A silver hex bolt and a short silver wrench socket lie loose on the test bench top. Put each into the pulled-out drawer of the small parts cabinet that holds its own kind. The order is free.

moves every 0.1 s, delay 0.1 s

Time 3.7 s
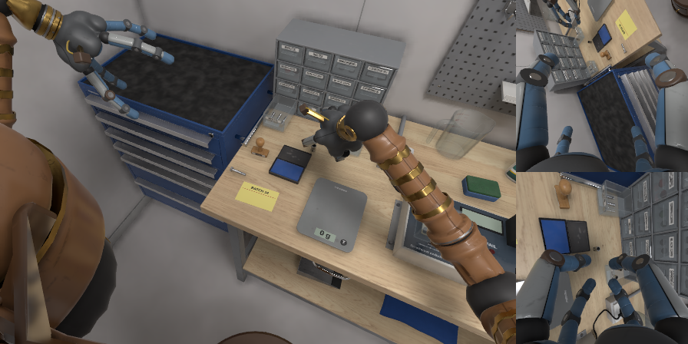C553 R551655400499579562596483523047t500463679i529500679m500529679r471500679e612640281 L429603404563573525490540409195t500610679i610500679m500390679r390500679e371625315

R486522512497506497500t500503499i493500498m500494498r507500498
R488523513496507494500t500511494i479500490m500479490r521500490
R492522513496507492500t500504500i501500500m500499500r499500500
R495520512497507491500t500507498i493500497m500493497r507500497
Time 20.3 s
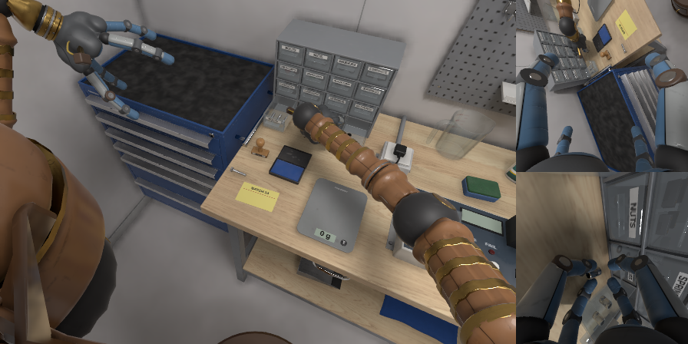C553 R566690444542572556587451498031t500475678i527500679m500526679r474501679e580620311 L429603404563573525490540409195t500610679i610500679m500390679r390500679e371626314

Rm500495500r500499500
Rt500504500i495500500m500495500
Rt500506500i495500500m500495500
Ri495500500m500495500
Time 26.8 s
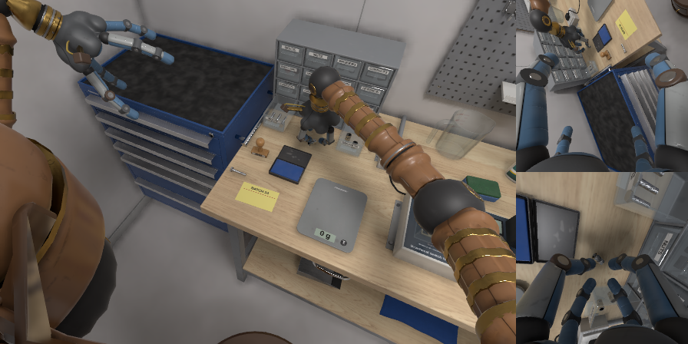C553 R553680429508596526579478557040t500470679i530500678m500529679r470500679e587611314 L429603404563573525490540409195t500610679i610500679m500390679r390500679e371626314

R501497497496494503500
R501497498498497502500
hold
hold
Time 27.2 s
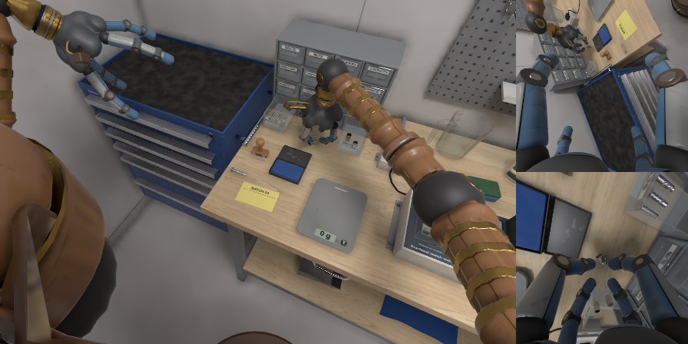C553 R553679428503598520575484565040t500470679i530500678m500529679r470500679e586609315 L429603404563573525490540409195t500610679i610500679m500390679r390500679e371626314

hold
R500501499499502500500
R500503500498503500500
R500506503496505501500
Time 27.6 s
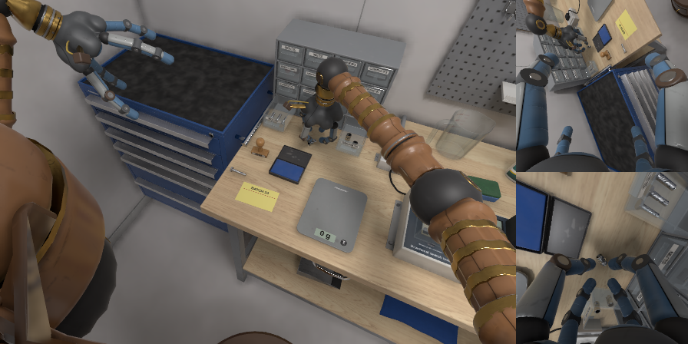C553 R553680429504598518576485563040t500470679i530500678m500529679r470500679e584608316 L429603404563573525490540409195t500610679i610500679m500390679r390500679e371626314

R500509504493507502500
R499508504493507502500
R499506501495506501500
R500503498
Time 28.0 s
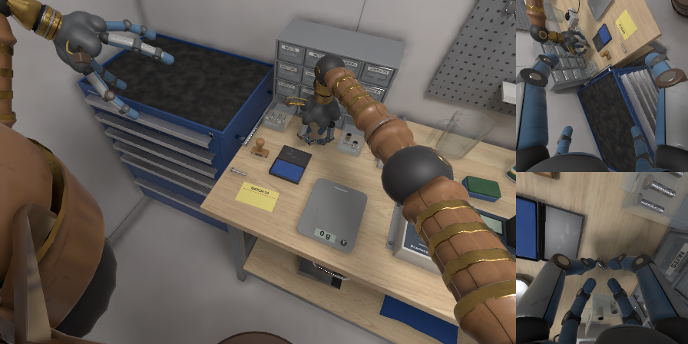C553 R552685431502600508583494556040t500470679i530500678m500529679r470500679e565596322 L429603404563573525490540409195t500610679i610500679m500390679r390500679e371626314

R500500496500501500500e472483504
Re479487503
hold
hold
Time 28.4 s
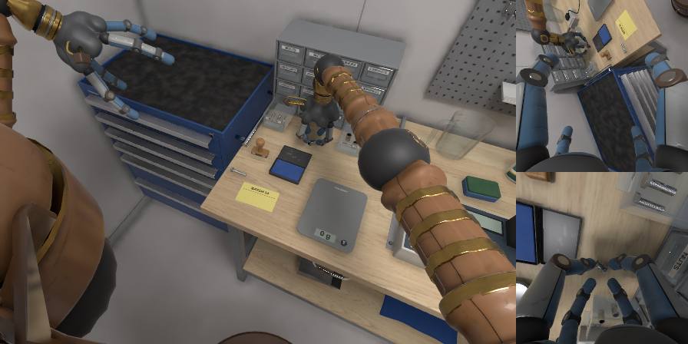C553 R552685431502600507583495555040t500470679i530500678m500529679r470500679e558592324 L429603404563573525490540409195t500610679i610500679m500390679r390500679e371626314

hold
R501498494
hold
R501500494501502501500e511509498
R501502493502503502500
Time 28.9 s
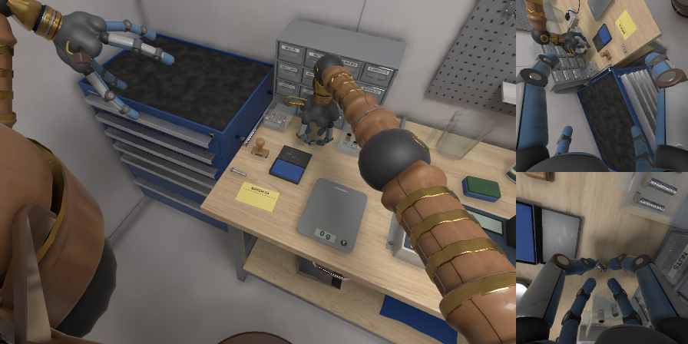C553 R552685432502600508583494555040t500470679i530500678m500529679r470500679e561594323 L429603404563573525490540409195t500610679i610500679m500390679r390500679e371626314

R502507492502504502500
R502510494503505503500
R500510495502503503500
R500509496501502502500
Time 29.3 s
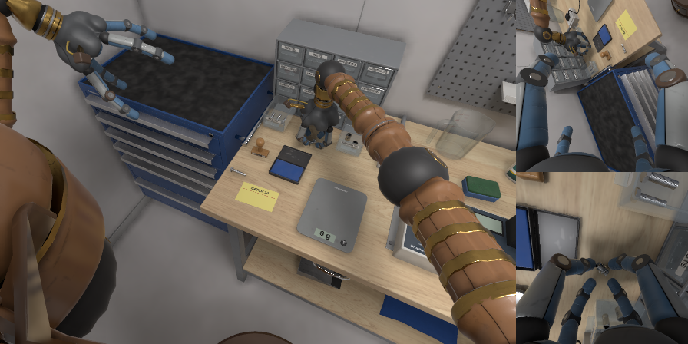C553 R552689430499599511587495549040t500470679i530500678m500529679r470500679e570602320 L429603404563573525490540409195t500610679i610500679m500390679r390500679e371626314

R499506497
R501503496
R501501496
hold
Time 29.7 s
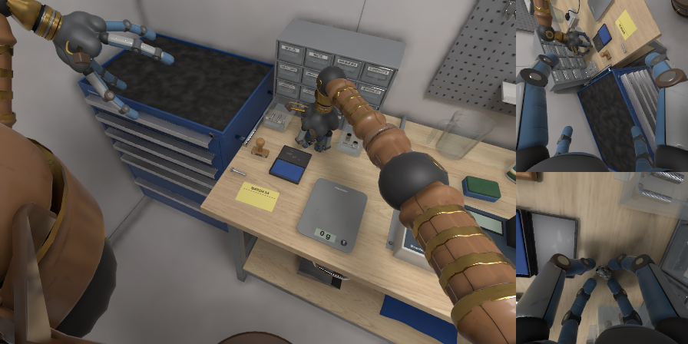C553 R552692430498599511588496548040t500470679i530500678m500529679r471500678e570603320 L429603404563573525490540409195t500610679i610500679m500390679r390500679e371626314

hold
hold
R500500499r498501501
R499499500t500503500i498500500m500498500r500500501
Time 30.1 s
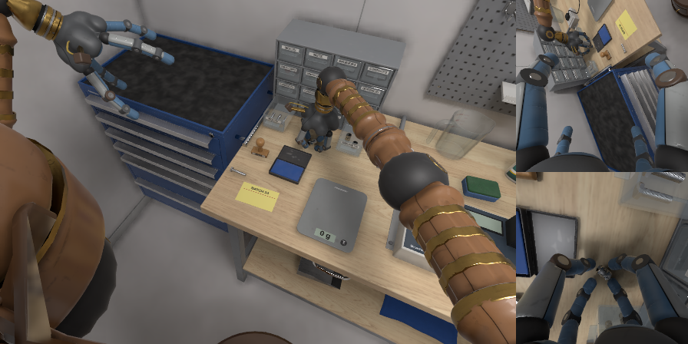C553 R552692430498599511588496548040t500470679i530500678m500529679r472499678e568602321 L429603404563573525490540409195t500610679i610500679m500390679r390500679e371626315

Rt500505500i496500500m500495500r503501501
Rt500505500
Rt500505500i496500500m500495500r504500500
Rt500505500i496500500m500495500r505500500
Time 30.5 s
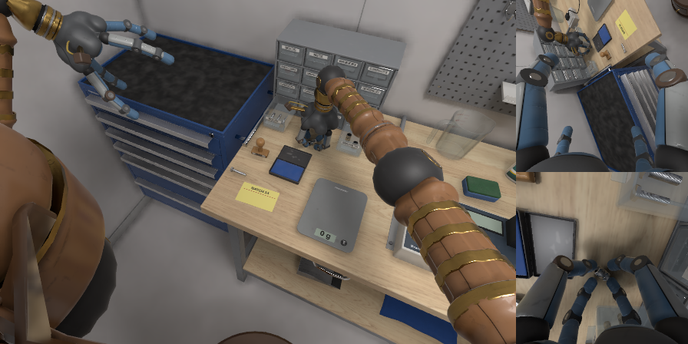C553 R552692431498599511588496548031t500475679i527500678m500525679r474500679e567601321 L429603404563573525490540409195t500610679i610500679m500390679r390500679e371626314

Rt500505500i496500500m500495500
Rt500505500i496500501m500495500r504500501
Rt500500499i495500500m500500499r504500500
Rt500499499i495500500r505500500
